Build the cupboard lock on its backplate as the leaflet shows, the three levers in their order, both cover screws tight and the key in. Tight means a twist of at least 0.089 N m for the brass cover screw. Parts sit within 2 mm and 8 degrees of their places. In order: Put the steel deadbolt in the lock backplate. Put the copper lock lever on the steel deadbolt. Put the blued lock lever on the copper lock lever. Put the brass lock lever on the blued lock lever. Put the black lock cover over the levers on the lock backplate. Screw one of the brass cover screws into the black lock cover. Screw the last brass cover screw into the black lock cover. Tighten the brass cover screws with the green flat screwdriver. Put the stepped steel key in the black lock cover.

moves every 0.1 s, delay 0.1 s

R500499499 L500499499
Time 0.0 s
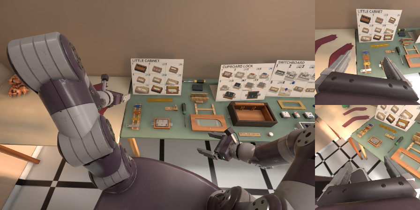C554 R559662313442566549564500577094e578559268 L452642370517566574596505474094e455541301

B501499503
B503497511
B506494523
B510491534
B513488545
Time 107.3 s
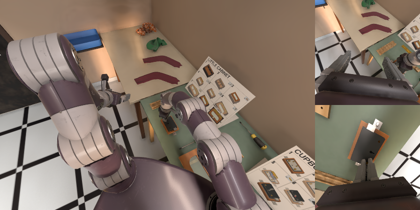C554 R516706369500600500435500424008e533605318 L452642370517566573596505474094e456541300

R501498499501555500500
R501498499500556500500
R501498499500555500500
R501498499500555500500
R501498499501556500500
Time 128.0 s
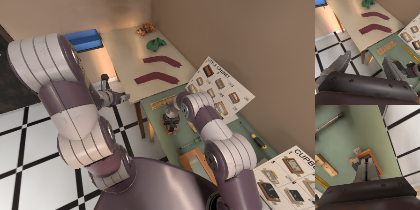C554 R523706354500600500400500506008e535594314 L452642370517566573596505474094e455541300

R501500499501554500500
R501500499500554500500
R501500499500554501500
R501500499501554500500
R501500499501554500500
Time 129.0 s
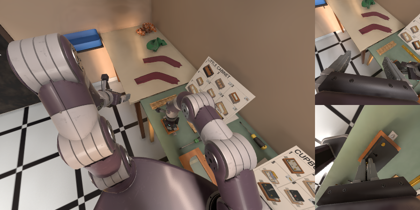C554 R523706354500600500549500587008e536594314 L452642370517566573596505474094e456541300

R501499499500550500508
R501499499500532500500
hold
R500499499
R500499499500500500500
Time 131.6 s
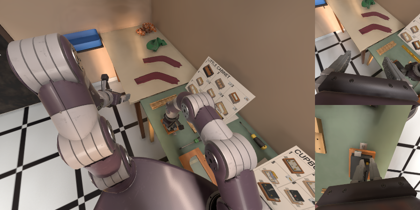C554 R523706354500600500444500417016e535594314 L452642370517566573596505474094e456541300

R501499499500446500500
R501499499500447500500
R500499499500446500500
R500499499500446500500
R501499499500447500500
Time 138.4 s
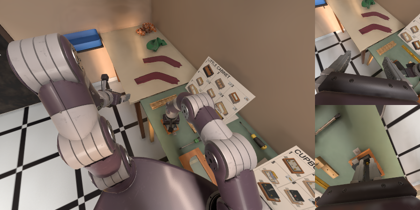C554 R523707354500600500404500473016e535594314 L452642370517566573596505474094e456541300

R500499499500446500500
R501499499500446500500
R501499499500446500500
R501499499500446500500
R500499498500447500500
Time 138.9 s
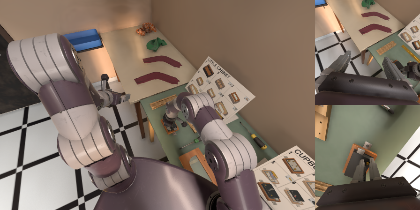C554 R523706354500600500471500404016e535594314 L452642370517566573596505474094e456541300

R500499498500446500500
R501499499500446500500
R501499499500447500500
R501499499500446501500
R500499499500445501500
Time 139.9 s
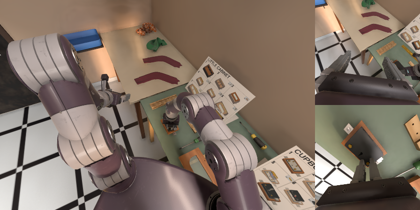C554 R523706354500600500600500492016e535594314 L452642370517566573596505474094e456541300

R501500499500500500490
hold
hold
hold
hold
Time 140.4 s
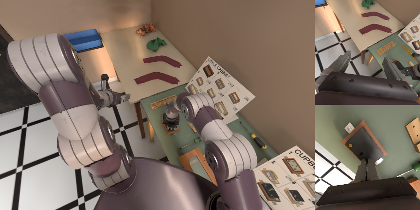C554 R523707354500600500600500493008e536594314 L452642370517566573596505474094e456541300

R501499499500500500497
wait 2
R501499499500523500500
R501499499500545500500
R500499499501553500500
R500499499501554500500
R500499499500554500500
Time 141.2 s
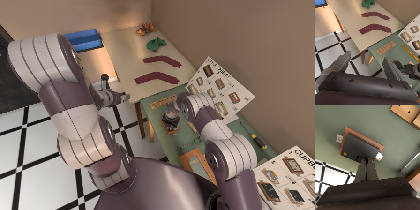C554 R523707354500600500577500436008e535594314 L452642370517566573596505474094e456541300

R500499499500554500500
R500498499500554500500
R500498499500554500500
R500498499500553500500
R500498499500553500500
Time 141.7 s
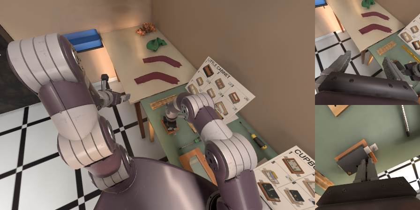C554 R523707354500600500487500401008e535594314 L452642370517566573596505474094e455541300

R500498499501554500500
R500498499501554500500e500498502
R500498499500554501500
R500498499500554501500
R500498499500554500500
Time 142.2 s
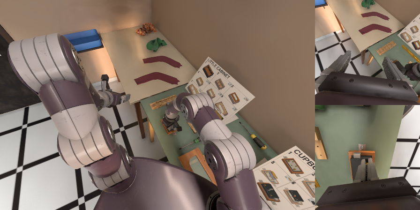C554 R523708354500600500409500458008e535595314 L452643370517566573596505474094e455542301

R501498499500554500500
R501498500501554500500
R501498500501554500500
R501498500500554500500
R501498500500554500500
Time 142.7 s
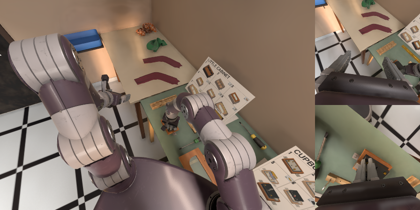C554 R523708354500600500416500554008e535595314 L452642370517566573596505474094e455542301

R501498500501554500500
R501498499501554500500
R501498499501554500500
R501498499500554500500
R501498499500553500500
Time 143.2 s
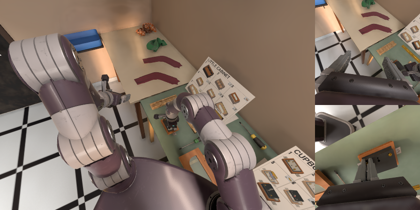C554 R523708354500600500501500600008e535595314 L452643370517566573596505474094e455542301

R501498499500554500500
R501498499500554500500
R501498499500550499508
R501498499500532499500
hold
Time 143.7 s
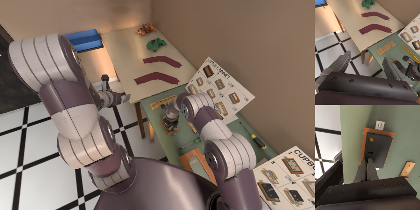C554 R523707354500600500581500558016e535595314 L452642370517566573596505474094e455542301

hold
hold
hold
R501499498501478500500
R501499498501456500500
R500499499500446500500
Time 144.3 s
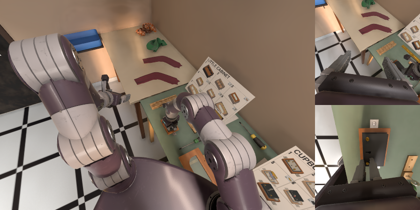C554 R523707354500600500570499572016e535595314 L452643370517566573596505474094e455542301

R500499499500446500500
R501499499500446500500
R501499499500447500500
R501499499499446500500
R500499499499446500500
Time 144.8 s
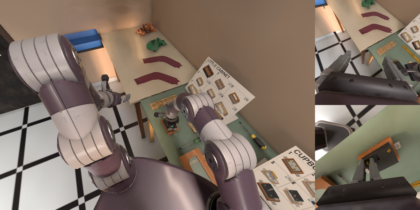C554 R523707354500600501477499597016e535595314 L452642370517566573596505474094e455542301

R500499499500446501500
R501499499500446501500
R501499499500446500500
R500499499500447500500
R500499499500447500500
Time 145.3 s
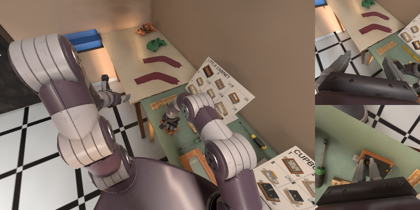C554 R523707354500600500405500532016e535595314 L452642370517566573596505474094e455542301

R501499499500446500500
R501500499500446500500
R501500499500447500500
R500499499500447500500
R500499498500446500500
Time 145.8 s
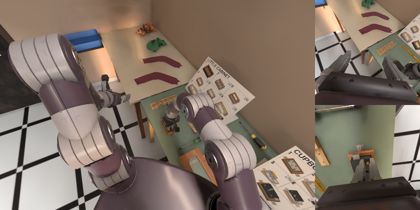C554 R523707354500600500422500438016e535595314 L452642370517566573596505474094e455542301

R501499498500446500500
R501499499500446500500
R501499499500446500500
R500499499501446500500
R500499499501446500500
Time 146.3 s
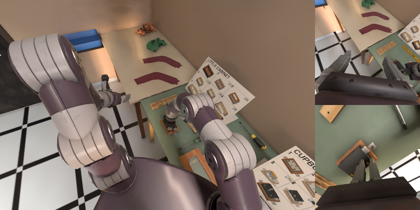C554 R523707354500600500511500401016e535595314 L452642370517566573596505474094e455542301

R501499499500446500500
R501499499500446500500
R501499499500447500500
R500499499500446500500
R500499499500450500500
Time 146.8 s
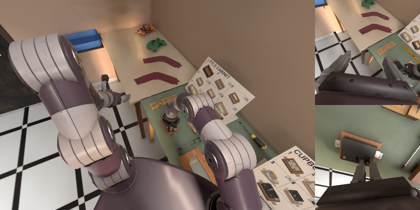C554 R523707354500600500590500456016e535595314 L452642370517566573596505474094e455542301

R500499499500469500500
R501499499500488500500
hold
R501499499500501501490
hold
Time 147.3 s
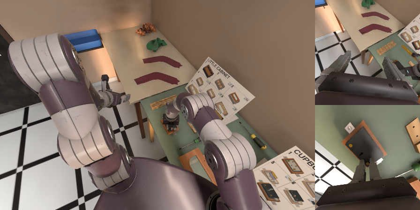C554 R523707354500600500600500493015e535595314 L452642370517566573596505474094e455542301

hold
hold
R501499498500500500497
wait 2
R501499498500522500500
R501499498500544500500
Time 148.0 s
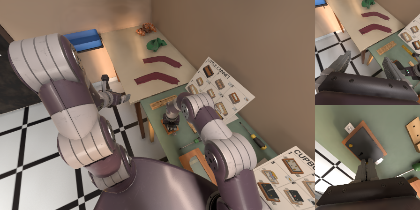C554 R523707354500600500598500480008e536595314 L452643370517566573596505474094e455542300

R500499498500553499500
R500499499500554499500
R500499499500554500500
R500499499500554500500
R500499499500553500500
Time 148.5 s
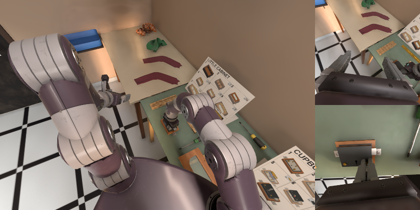C554 R523707354500600500537500407008e535595314 L452642370517566573596505474094e455542301

R500499499500554500500
R500499499501554500500
R500499499501554500500
R500499499500554501500
R500499499500554501500
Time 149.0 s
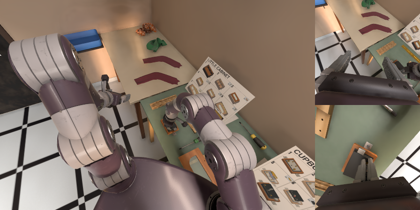C554 R523707354500600500441500419008e535595314 L452642370517566573596505474094e455542301

R500499499500553500500
R500499500500553500500
R500498500500554500500
R500498500501554500500
R500498500501554500500
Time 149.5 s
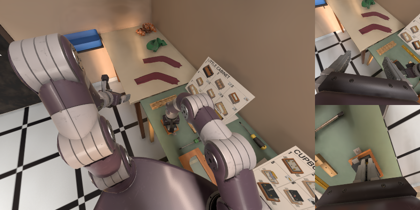C554 R523707354501600500400501506008e535595314 L452642370517566573596505474094e455542301

R501498500501554501500
R501498500501554501500
R501498500500554500500
R501498500500554500500
R501498500501554500500
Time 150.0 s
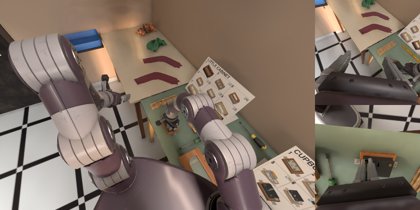C554 R523707354500600500452500588008e536595314 L452642370517566573596505474094e455542301

R501498499501554500504
R501498499501554500500
R500498499500554500500
R500498499500554500500
R500499499500554500500
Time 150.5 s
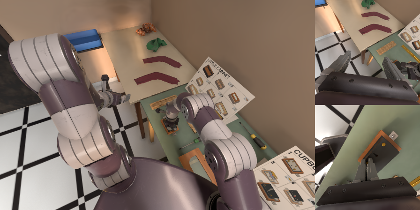C554 R523707354500600500548500588009e535595314 L452642370517566573596505474094e455542301

R501499499501550500514
R501499499501532500508
hold
R500499499500502500500
hold
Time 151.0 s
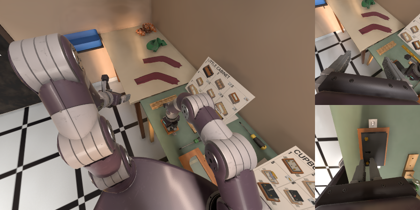C554 R523707354500600500584500555017e535595314 L452642370517566573596505474094e455542301

hold
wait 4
R501494499
R501488498500499500527
R505479497
R509475496500496500500
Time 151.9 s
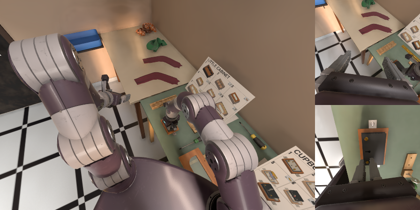C554 R523704354500600500583500556034e536591313 L452643370517566573596505474094e455542301

R510481496499483502500
R510490496499468503500
R511495496499460504500
R513497495500457505500
R515498494500457506500
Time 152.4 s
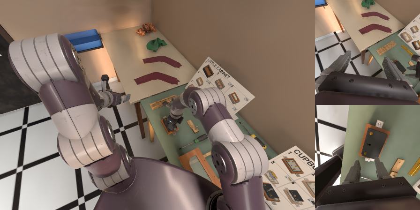C554 R528697353495600498548504588044e542585312 L452643370517566573596505474094e455542301

R516498493501457506500
R516498494502457506500
R516498493503458506500
R516498494503458506500
R516498493504457507500
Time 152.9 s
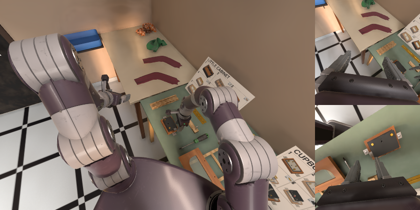C554 R537696350487599495470501595044e550584312 L452642370517566573596505474094e455542301

R516498493504457507500
R517498494505458507500
R517498494506458508500
R516498493507458508500
R516498493507458508500
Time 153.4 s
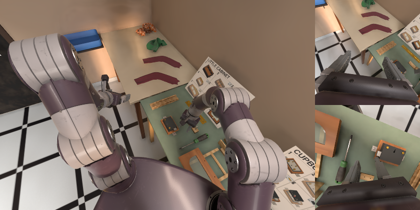C554 R545696347479597491412485545044e558584311 L452642370517566573596505474094e455542301

R516498494508459509500
R516498493508459509500
R516498493509459509500
R516499494510459510500
R516498494511459510500
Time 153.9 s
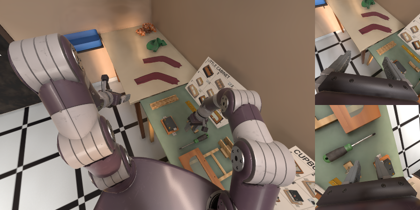C554 R553695344471595487410468469044e566586310 L452642370517566573596505474094e455542301

R516498493512460510500
R516498493512460510500
R516498493513460511500
R516498494513460511500
R515499494514461511500e514504501 Le500500499
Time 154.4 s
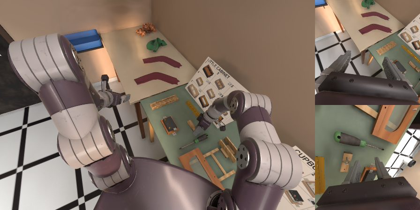C554 R562694341463592484464470412044e574588308 L452642370517566573596505474094e455542301

R515500494514462511500e515503504 Le500500498
R512501495515463511500e513506503
R510502495514466511500e512507502
R509505495511474509500e511507504 Le500500500
R508508496507484506500e509509504
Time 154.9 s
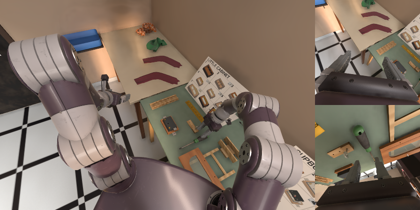C554 R569695339457588480532494405044e580591310 L452642370517566573596505474094e455542300

R507511497504492502500e506511502
R505511498e504510502
R502509498
R500505499
R500502499
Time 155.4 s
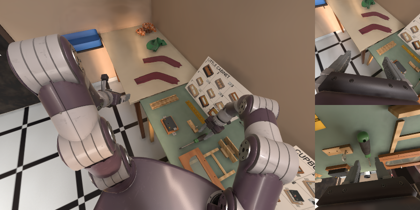C554 R571700338456588480542500409044e582595311 L452642370516566573596505474094e455541300

R500500499500500500500
hold
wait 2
R501506499
R501513499
R501517499500501500500
